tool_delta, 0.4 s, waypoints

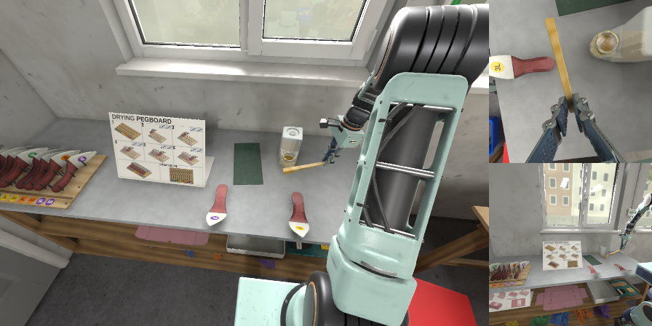R 323 578 519, -9 99 5, -6 -6 100, 12. Base. Head 6 49. Camera 761, 0 75 66, 100 0 0

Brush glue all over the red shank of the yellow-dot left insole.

R534569444505487500497 B500500500 E499500
